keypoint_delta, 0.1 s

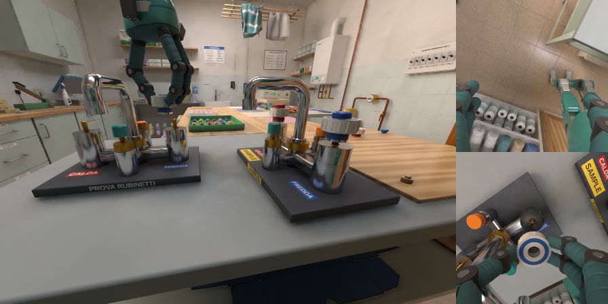R -118 4 305, 2 100 -1, 95 -3 -31, 30, tips 0 -23 144, 12 24 146, -12 23 146. L -428 -105 -112, 0 100 0, 87 0 50, 126, tips 0 75 145, 12 -74 147, -12 -74 147. Base. Head -30 20. Camera 1012, 0 34 94, 100 0 0

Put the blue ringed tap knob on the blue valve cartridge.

R504505516518500495491500505t500540476i500464483m500465483 L500500500 B500500500
